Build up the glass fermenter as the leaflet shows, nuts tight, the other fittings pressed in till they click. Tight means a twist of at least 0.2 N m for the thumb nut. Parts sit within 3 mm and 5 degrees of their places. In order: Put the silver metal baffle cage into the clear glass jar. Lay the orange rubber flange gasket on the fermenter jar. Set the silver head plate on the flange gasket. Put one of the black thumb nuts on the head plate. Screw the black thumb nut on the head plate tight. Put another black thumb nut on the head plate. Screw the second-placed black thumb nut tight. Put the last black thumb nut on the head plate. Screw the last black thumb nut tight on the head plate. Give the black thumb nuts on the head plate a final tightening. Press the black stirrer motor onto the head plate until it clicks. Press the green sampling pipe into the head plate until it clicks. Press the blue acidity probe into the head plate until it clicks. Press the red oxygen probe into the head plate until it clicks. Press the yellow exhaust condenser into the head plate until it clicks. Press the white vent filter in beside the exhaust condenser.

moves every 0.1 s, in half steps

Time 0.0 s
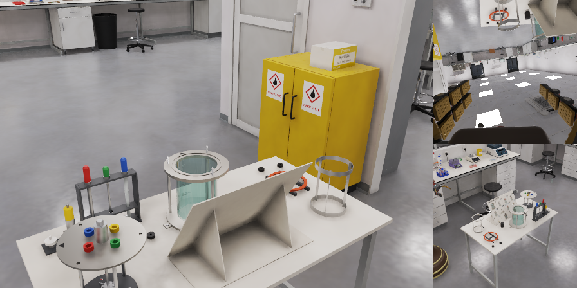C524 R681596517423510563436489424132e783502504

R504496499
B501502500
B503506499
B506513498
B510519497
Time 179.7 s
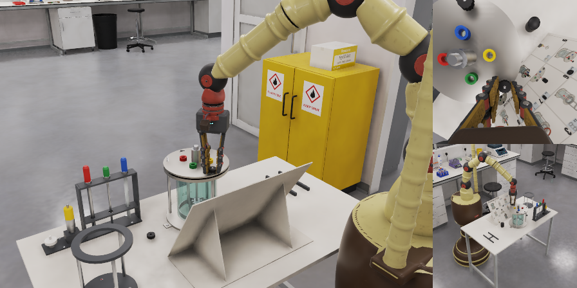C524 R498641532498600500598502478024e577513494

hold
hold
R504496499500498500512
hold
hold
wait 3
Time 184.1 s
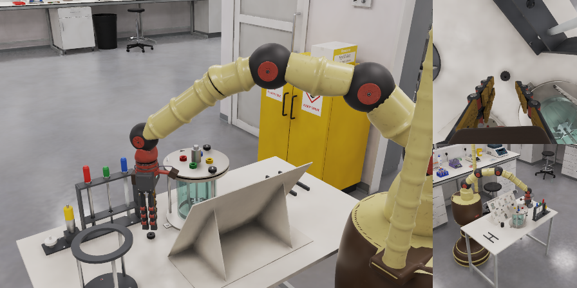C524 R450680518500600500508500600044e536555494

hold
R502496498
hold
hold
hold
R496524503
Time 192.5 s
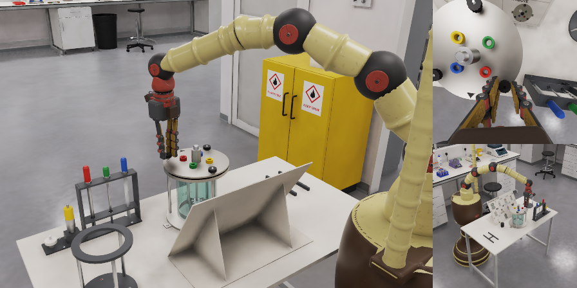C524 R461638551500600500431500428024e551537507

R502508500
R504506497
R504506497
R504512497
hold
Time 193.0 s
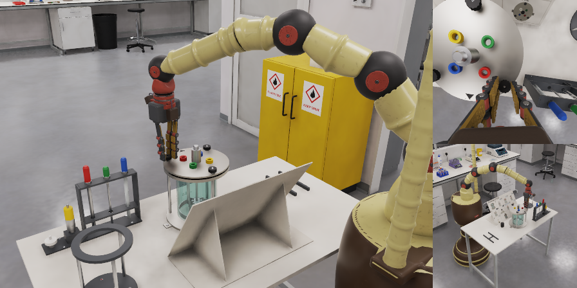C524 R461639552500600501431500428024e550537507

R502498500
hold
hold
hold
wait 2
R504498497500526500500
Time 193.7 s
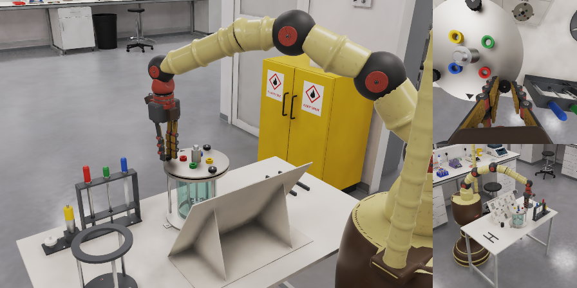C524 R461639552500600500431500428024e550538507

R504498497500558500500
R504498497500586500500
R504498497502604500500
R504498497502614500500
R504496497502616498500
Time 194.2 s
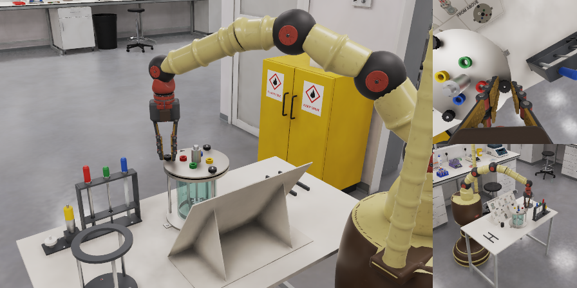C524 R461639552499600500400499497024e551537507

R504496497502616498500
R504496497502614498500
R504496497500614498500
R504496497500616500500
R504496497502616500500
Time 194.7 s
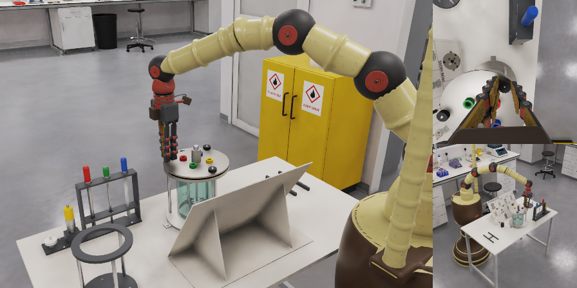C524 R461639552500600500448500586024e551537507

R503496495500614498500
R503496495500614498500
R503496495502616500500
R503496495502616500500
R503496495502614500500
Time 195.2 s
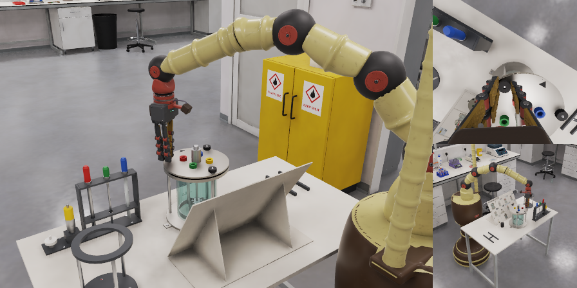C524 R461639552500600500549500587024e551537507

R503496495502614500500
R501496496502614498500
R501496496502614498500
R501496496502616498500
R501496496502616500500
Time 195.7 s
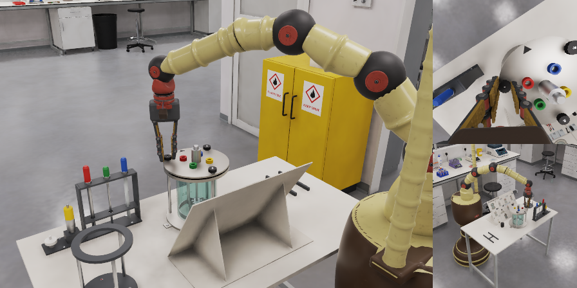C524 R461639552500600500599500512024e551537507

R501496496502614500500
R502496498502614500500
R502496498500616500500
R502496498500616500500
R502496498502614500500
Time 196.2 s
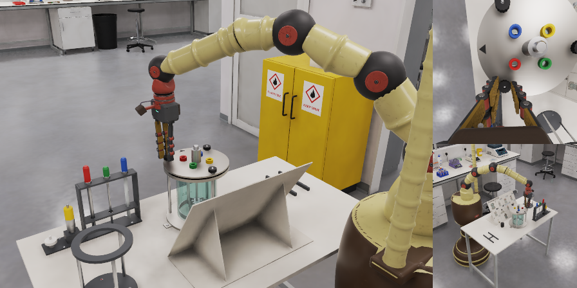C524 R461639552500600500551500414024e551537507

R502496498502614500500
R502496498502608500500
R502496498502568500500
R502496498500526500500
hold
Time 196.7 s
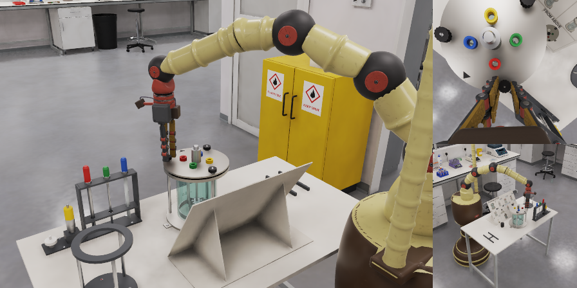C524 R461639552500600500481500402024e550537507

hold
R504496497500496500510
R504496497500492500509
R504496497500484500500
R502496498500470500500
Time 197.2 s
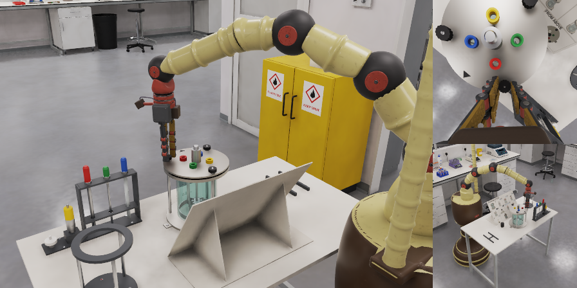C524 R461639551500600500486500401026e550537507

R502496498498436500500
R504496499498402502500
R504496501498384502500
R504494501498382502500
R504494499498382500500
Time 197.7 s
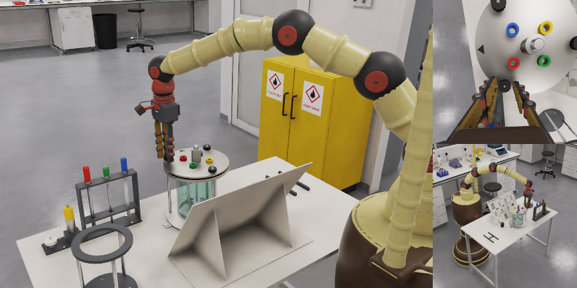C524 R461639551500600500564500423033e551537507

R504496499498382500500
R504496499498382500500
R504496499498382502500
R504496499498382502500
R504496499498380500500
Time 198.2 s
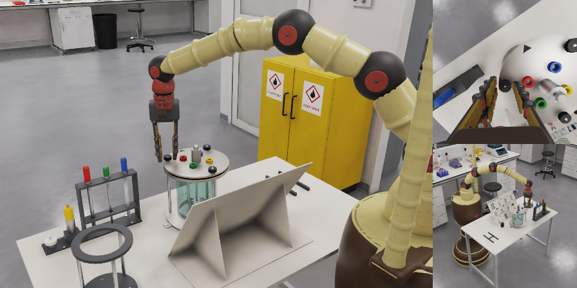C524 R461639551500600500599500510033e551537507

R502496500498380500500
R502496498498382500500
R504496499498382502500
R504496499498382502500
R504496499498382502500
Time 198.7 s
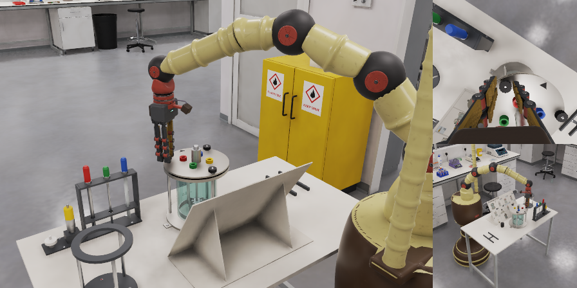C524 R461639551500600500537500593033e551537507

R504496499498382500500
R504496499498382500500
R502496500498382502500
R504496499498382502500
R504496499498382502500
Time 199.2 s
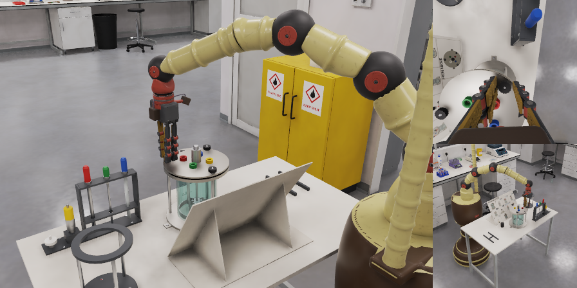C524 R461639551500600500428500569033e551537507

R504496499498380502500
R504496499498380502500
R504496499500382500500
R504496497500382500500
R502496498498382502500
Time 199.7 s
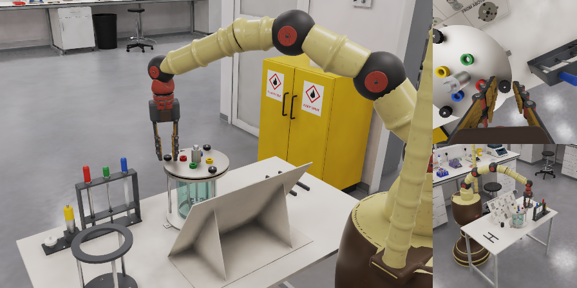C524 R461639551501600500402501479033e550537507

R504496499498390502500
R504496499498430500500
R504494499500474500500
R502496500500496500500
hold
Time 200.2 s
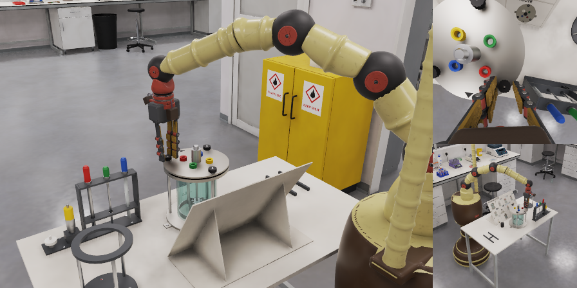C524 R461639551500600500434500424033e550537507

R504496499500500500467
R504496499500502502500
R504496499500506502500
R504496499500508500500
R504496499500514500500
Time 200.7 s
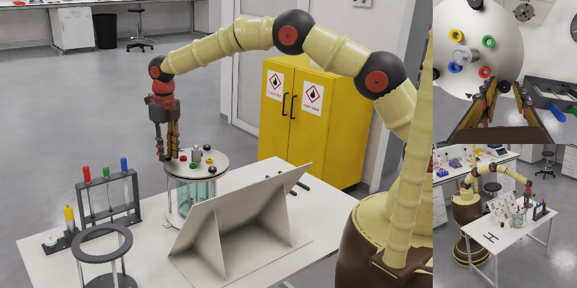C524 R461639551500600500432500427031e551537507

R504498497500534500500
R504498497500558500500
R504498497502584500500
R504498497502604500500
R504498497502614498500
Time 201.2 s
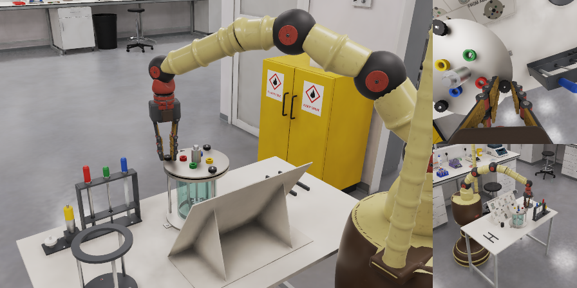C524 R461639552499600500402500478024e551537507

R504498497500614498500
R504498497502614498500
R504498497502614498500
R504496497502614498500
R504496497500616500500
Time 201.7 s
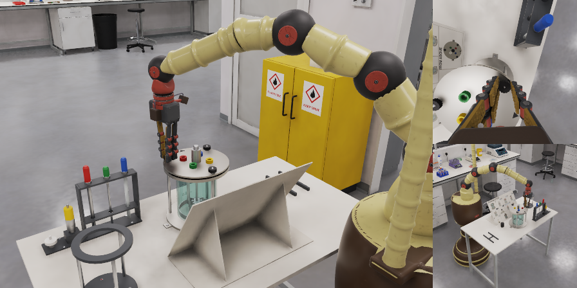C524 R461639552500600500425500566024e550537507

R504496497500616500500
R503496495500614500500
R503496495502614500500
R503496495502614498500
R503496495502614498500
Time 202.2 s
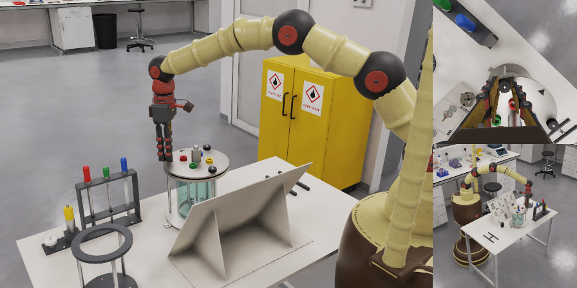C524 R461639552500600500520500598024e551537507

R503496495502616500500
R503496495502616500500
R503496495502614500500
R501496496502614500500
R501496496502614498500
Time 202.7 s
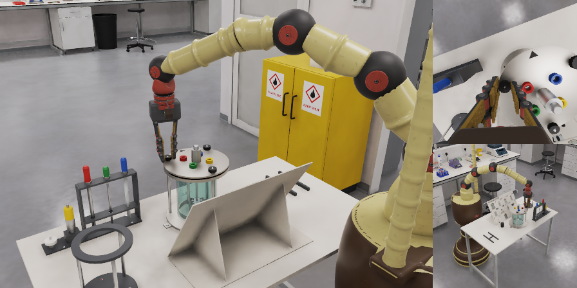C524 R461640552500600500595500532024e551537507

R501496496502614498500
R501496496502614500500
R501496496500616500500
R502496498500616500500
R502496498502614500500
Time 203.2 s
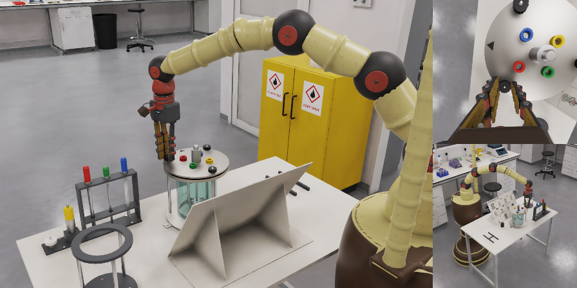C524 R461640552500600500574500433024e551537507

R502496498502614500500
R502496498502614500500
R502496498502608500500
R502496498502568500500
R502496498500526500500
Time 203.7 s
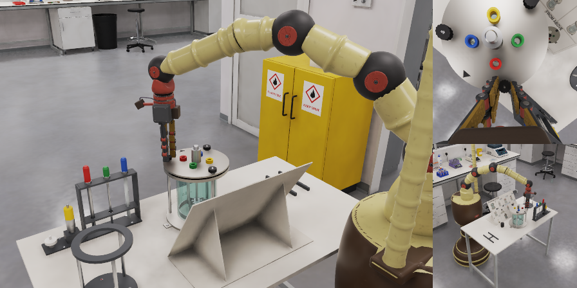C524 R461640552500600500482500402024e550538507

hold
hold
R502496498500496500510
R502496498500492500509
R502496498500484502500
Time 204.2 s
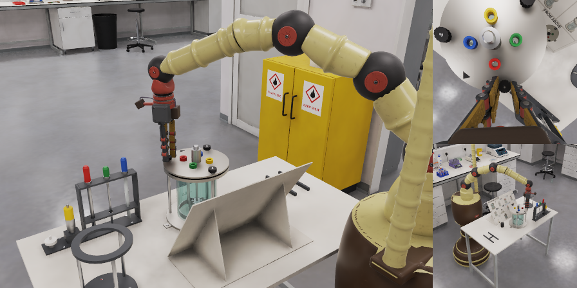C524 R461640552501600500481500402024e550538507

R502496498500470502500
R504496497498436500500
R504494499498402500500
R504494501498384502500
R504496501498382502500
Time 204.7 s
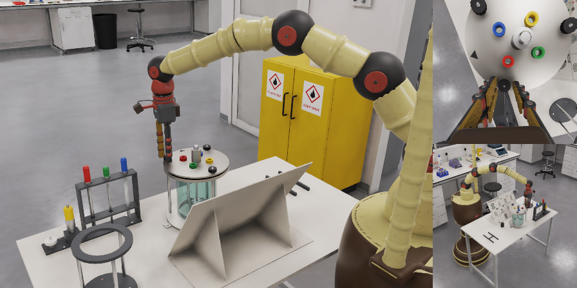C524 R460639551500600500546500411033e550537507

R504496499498382500500
R504496499498382500500
R504496497498380502500
R504496499498380502500
R504494499498382502500
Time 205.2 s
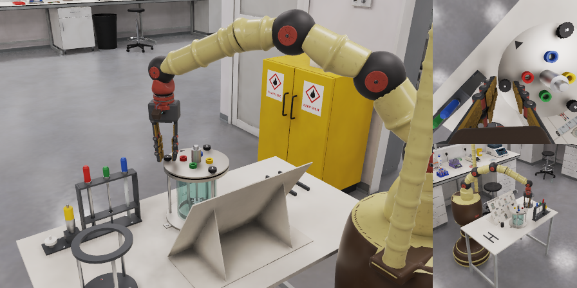C524 R461640551500600500600500500033e551537507

R504496499498382500500
R504496499498382500500
R502496500498382500500
R502496500498382502500
R504498499498380502500
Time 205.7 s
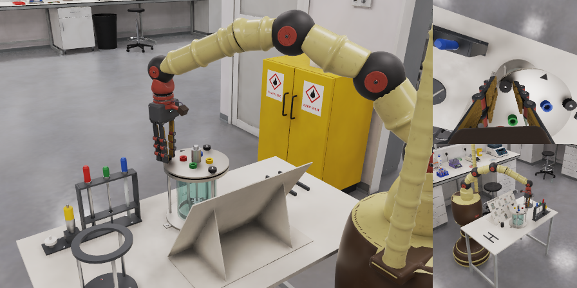C524 R461640551500600500547500588033e550537507

R504496499498380502500
R504494499498382500500
R504496499498382500500
R504498499498382502500
R504496499498382502500
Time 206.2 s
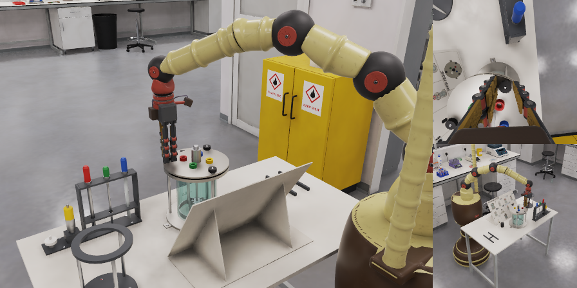C524 R461640551500600499453501588033e550538507

R504494499498382502500
R502496498498382502500
R502496500498382502500
R504496499500380502500
R504496499500380502500
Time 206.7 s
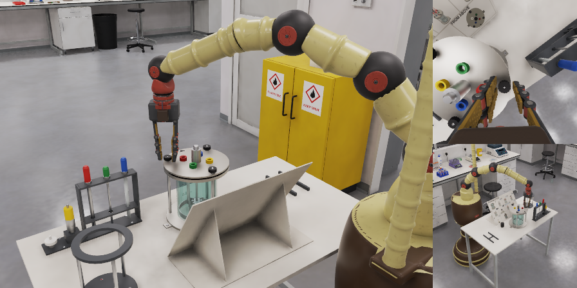C524 R461640552500600500401500489033e551537507

R504496497498382500500
R502496500498390500500
R504496499498430500500
hold
R504496499500496502500
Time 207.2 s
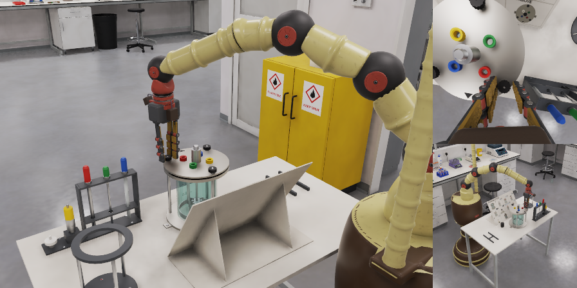C524 R461640551501600500434500425033e550538507

hold
hold
R504496499500502500467
R504496499500506500500
R502496500500508500500
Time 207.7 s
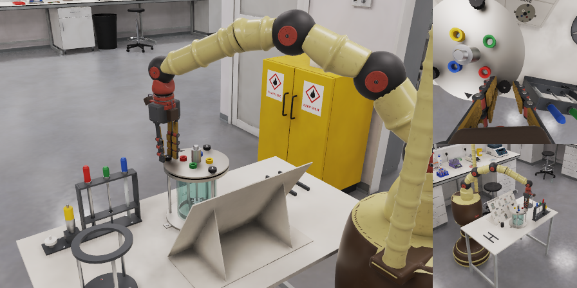C524 R461640551500600500433500426033e551537507

R502496500500514500500
R504496497500534500500
R504496497500558500500
R504496497502584500500
R504496497502604500500
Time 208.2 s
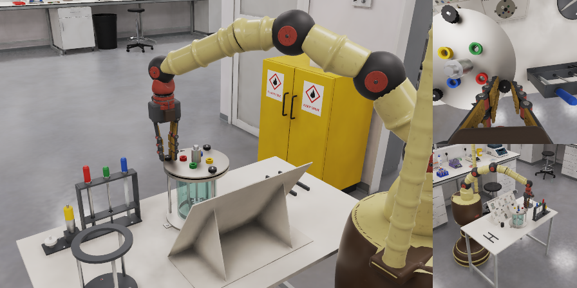C524 R461640552500600500409500459025e551537507

R504496497502614498500
R504496497502616498500
R504496497502616498500
R503496495502614498500
R503496495500614500500
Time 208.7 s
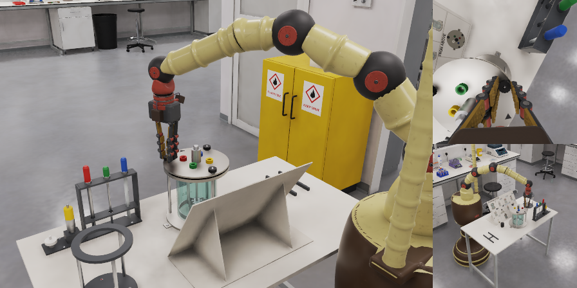C524 R461640552500600500419500558024e550537507

R503496495500614500500
R503496495500616500500
R503496495502616500500
R503496495502616500500
R503496495502614500500
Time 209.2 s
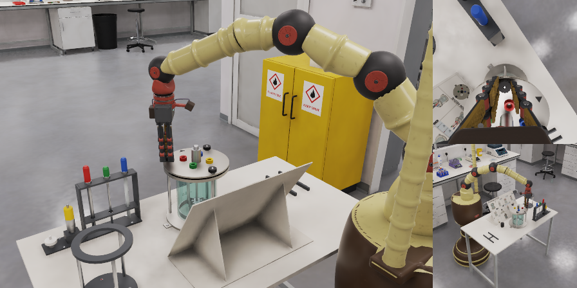C524 R461640552500600500510500599024e551537507

R501496496502614500500
R501496496502614498500
R501496496502616498500
R501496496502616500500
R501496496502614500500
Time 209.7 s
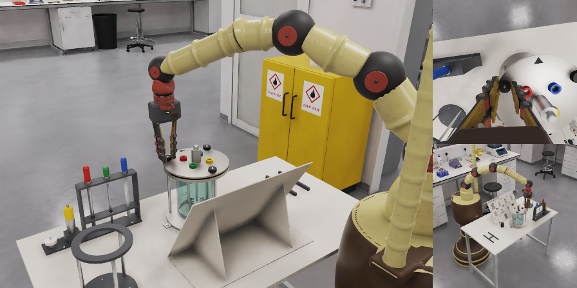C524 R461640552500600500586500550024e550537507

R501496496502614500500
R502496498502616500500
R502496498502616498500
R502496498502614498500
R502496498502614500500
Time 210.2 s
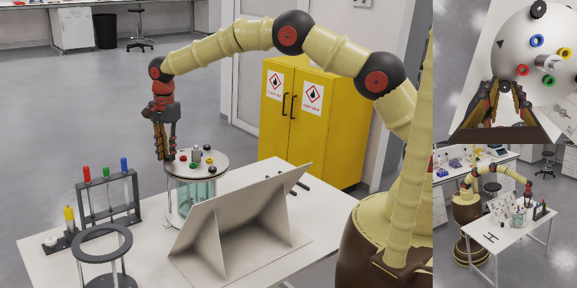C524 R461640552500600500581500441024e550538507

R502496498502616500500
R502496498502616500500
R502494498502614500500
R504494497502606500500
R504494497502568500500
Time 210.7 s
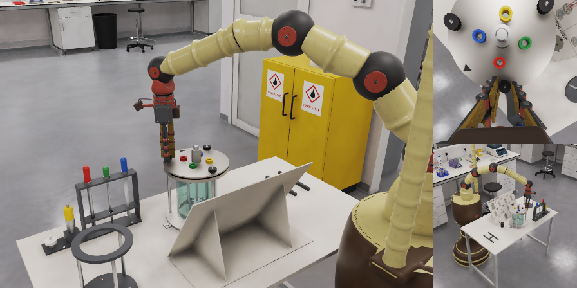C524 R461640552500600499492499400024e550538507

R504494497502528500500
hold
hold
R504494497500496500510
R504494497500492500509
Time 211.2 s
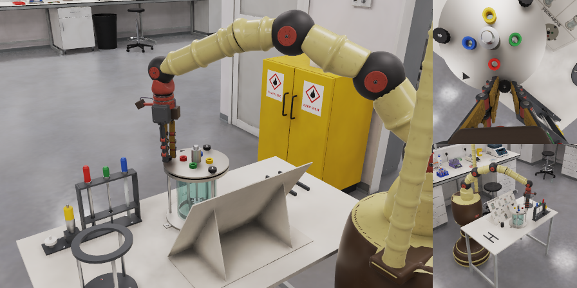C524 R461640552500600500480500402024e550537507

R504494497500484500500
R504494497500470500500
R504494497498436502500
R504496499498402502500
R504498501498384502500
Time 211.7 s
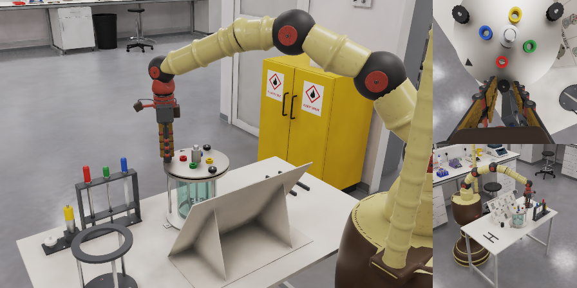C524 R461640551500600500525500403033e551537507

R502498500498382500500
R502496500498382500500
R502496500498380502500
R504496499498380502500
R506496499498382500500
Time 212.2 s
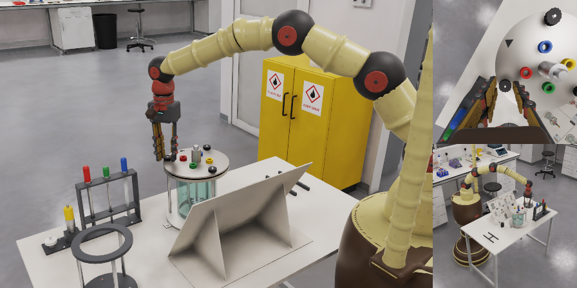C524 R461640551500600500597500478033e550537507

R504494499498382500500
R502496500498382502500
R504496499498382502500
R504496499498380500500
R504496499498380500500
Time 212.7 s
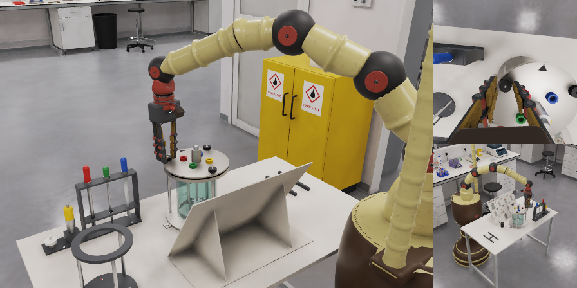C524 R461640551500600500565500576033e550537507

R504496499498382502500
R504496499498382502500
R504496499498382502500
R502496500498382500500
R502496500498382500500
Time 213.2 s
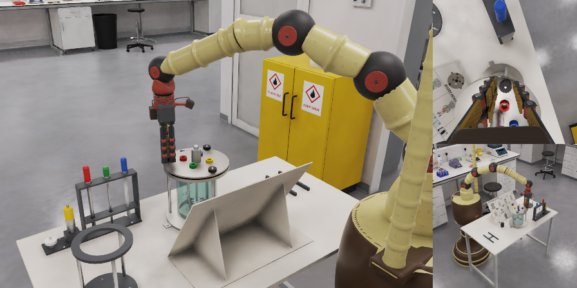C524 R461640551500600499464501593033e550538507

R502496500498380502500
R504496497498380502500
R506496497498382502500
R504496499498382502500
R504496499498382502500
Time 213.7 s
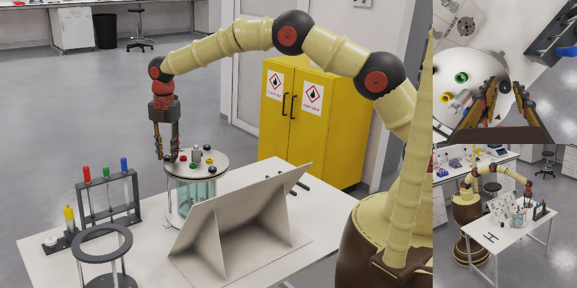C524 R461640551500600500401500511033e550538507

R504496499498382502500
R504496499498382502500
R504496499498388502500
R502496500500428500500
hold
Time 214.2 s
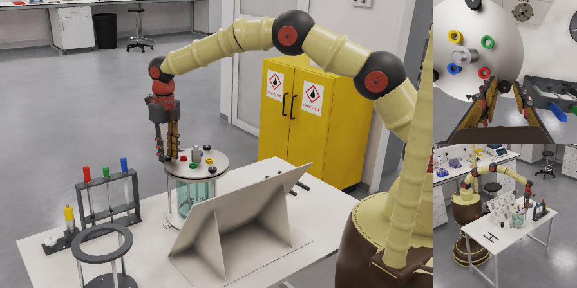C524 R461640551500600500433500425033e550538507

hold
hold
hold
hold
R506494499
hold
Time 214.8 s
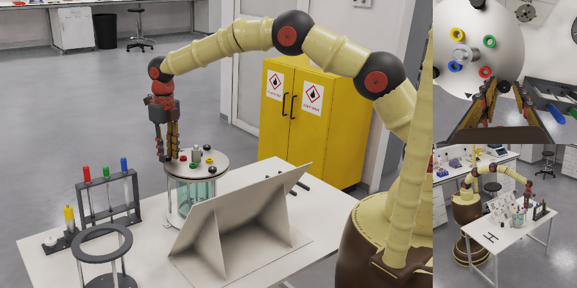C524 R461640551501600500434500425033e550538507

hold
hold
R504496499500502500467
R504496499500504502500
R504496499500506502500
R504496499500514500500
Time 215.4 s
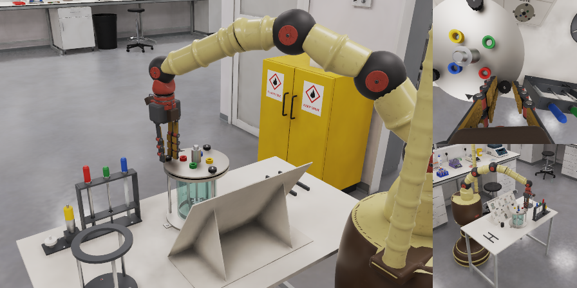C524 R461640551500600500431500427029e551537507

R502496500500534500500
R502498500500558500500
R504498499502584500500
R504498499502604500500
R504498499502612498500
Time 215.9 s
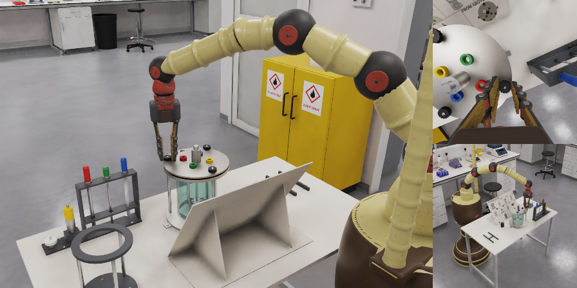C524 R461640551499600500402499478025e551537507

R504498499502614498500
R506498499502616498500
R506496499502616498500
R506496499502614498500
R506496499502608498500
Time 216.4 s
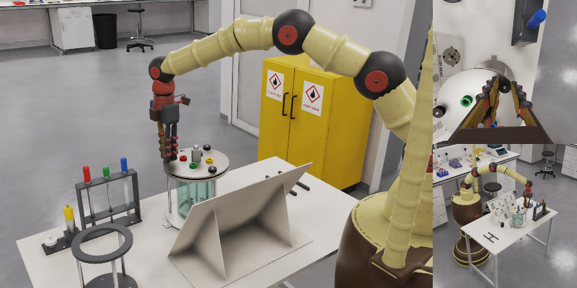C524 R461640552500600500440500580025e551537507

R506496497500584498500
R506496497500556498500
R508496497500540498500
R508496497500538498500
R508496497500538498500
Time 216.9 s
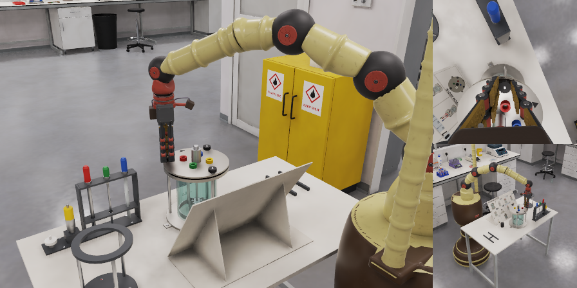C524 R461640552500600500485500599024e551537507

R508496497500542498500
R508496497500568498500
R508496497502598498500
R508496497502612498500
R507496495502614498500
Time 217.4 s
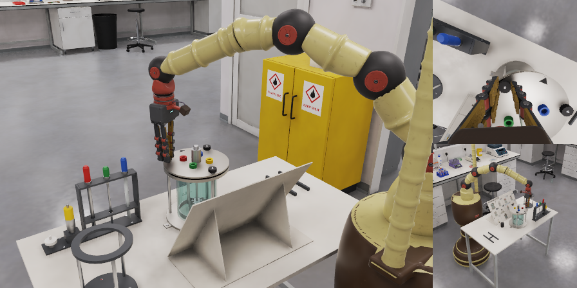C524 R461640552500600500558500581024e551537507

R505496495502614498500
R505496495502614498500
R505496495500614498500
R505496495500614500500
R505496495502614498500
